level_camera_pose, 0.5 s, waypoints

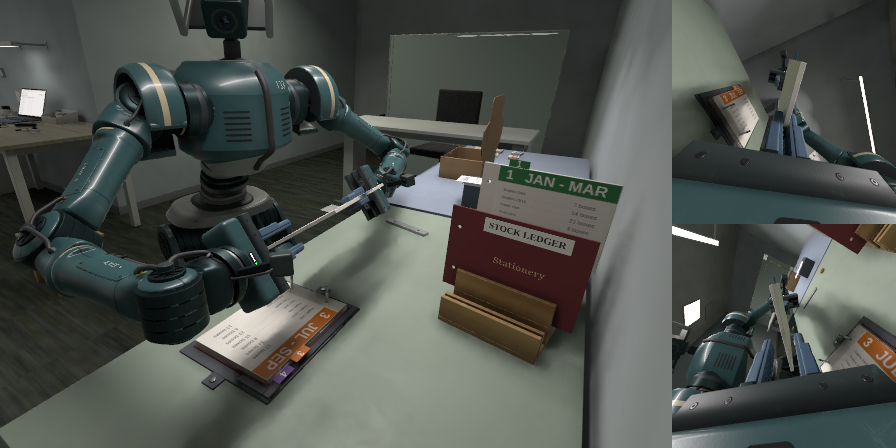R -67 234 495, 44 7 90, 50 81 -31, 29. L 32 249 699, -44 -7 -89, -49 -81 31, 5. Base. Camera 410, 1 39 92, 100 -1 0
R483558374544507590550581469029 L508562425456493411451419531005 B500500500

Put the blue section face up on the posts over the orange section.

R488559385544507590550581469027 L508562425456493411451419531000
